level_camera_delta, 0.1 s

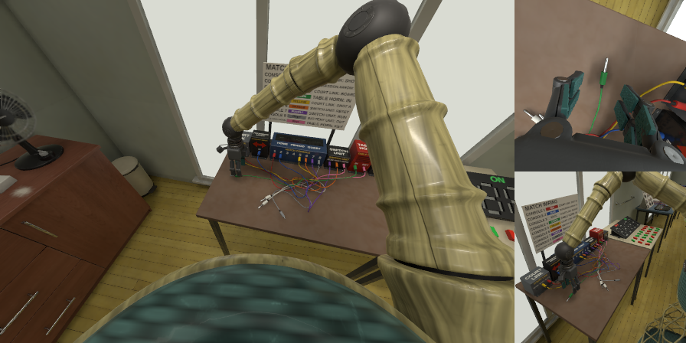R -94 621 589, 1 100 -1, 19 1 98, 64. Base. Camera 697, 0 74 67, 100 0 0

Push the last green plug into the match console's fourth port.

R502506501500497500500 B500500500
